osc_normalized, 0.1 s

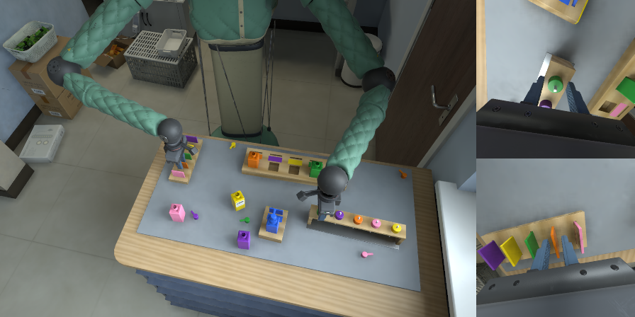R 617 -202 60, 0 0 -100, 98 -21 0, 24. L 845 328 95, 0 0 -100, -100 8 0, 44. Base. Camera 1351 106 1159, -56 -6 -82, -3 100 -5

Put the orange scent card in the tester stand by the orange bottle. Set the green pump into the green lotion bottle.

[0.000, 0.000, 0.000, 0.000, 0.000, 0.000, 0.92, 0.000, 0.000, 0.000, 0.000, 0.000, 0.000, 0.58, 0.000, 0.000, 0.000]
